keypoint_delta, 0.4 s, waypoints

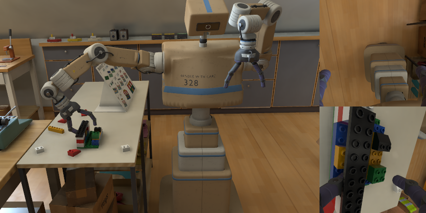R -347 588 1208, 55 83 11, 81 -56 16, 66, tips 0 -44 147, 0 38 146. L 331 373 1132, 0 100 0, -100 0 3, 126, tips 0 75 146, 0 -74 147. Base. Camera 666, -1 38 93, 100 3 0

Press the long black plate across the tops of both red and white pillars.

R482496499503498500496503499t500503499i500500500 L501501500499499500499499500 B501500501
